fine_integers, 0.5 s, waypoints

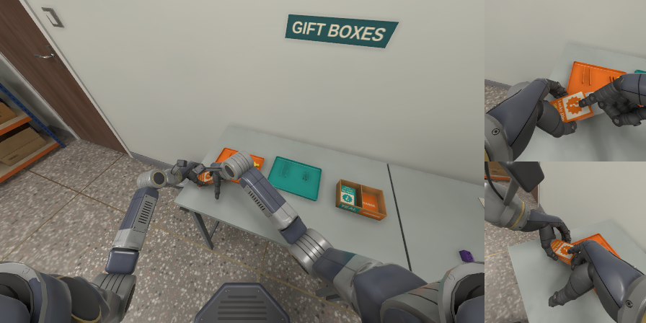R 500 114 67, -17 26 -95, 94 32 -8, 72, tips 15 -12 123, 15 106 124, 7 43 74, -10 40 66, -21 39 60. L 559 162 29, 4 -66 -75, -99 -14 7, 54, tips 15 -13 124, 24 -80 125, 3 -83 127, -10 -43 56, -22 -42 51. Base. Head 0 49. Camera 112 1 649, 66 0 -75, 0 -100 0
49985,11443,6692,-16716,-23031,-1574,7176,1492,-1211,12276,1476,10588,12356,657,4343,7436,-994,4013,6593,-2100,3887,5981,55918,16198,2946,19409,-16412,6593,5355,1494,-1309,12400,2407,-8022,12494,298,-8306,12677,-1013,-4322,5580,-2178,-4160,5115,0,0,0,8,8487

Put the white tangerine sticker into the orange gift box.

51604,9407,9994,-16697,-23071,-1573,4711,1498,632,12443,1479,8994,12561,655,4344,7408,-1004,4077,6562,-2152,3925,5887,55927,16191,2929,19350,-16355,6673,3901,1578,-2172,12358,2352,-7406,12433,289,-8114,12659,-1034,-4318,5538,-2116,-4106,5185,5,25,6,31,8492
